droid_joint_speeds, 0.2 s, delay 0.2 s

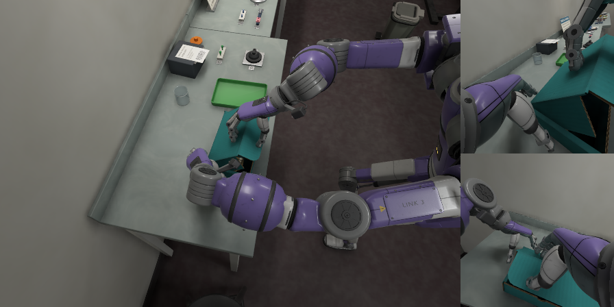R joints 107 6 -61 90 38 -89 78, 593 121 162, 6 34 -94, 100 -7 4, 54, tips 15 12 124, 21 82 126, 3 81 125, -13 82 122. L joints 111 26 -67 35 108 -72 -32, 682 170 62, -24 -29 -93, -77 64 0, 96, tips 15 13 123, 21 -102 125, 4 -106 126, -12 -107 121. Torso joints 341. Base. Camera 551 501 765, 11 -48 -87, -98 -21 -1

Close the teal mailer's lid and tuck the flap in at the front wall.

[-0.15, 0.16, -0.23, 0.45, -0.56, 0.13, 0.21, 0.53, 0.001, 0.012, 0.000, 0.000, -0.012, 0.000, 0.003, -0.001, 0.001, 0.000, 0.006, -0.006, -0.10, 0.16, -0.01, 0.37, -0.03, 0.10, 0.18, 0.00, 0.000, 0.000, 0.000, 0.000, 0.000, 0.000, 0.000, 0.000, 0.000, 0.000, 0.000, 0.000, 0.000, 0.000, 0.000, 0.00]
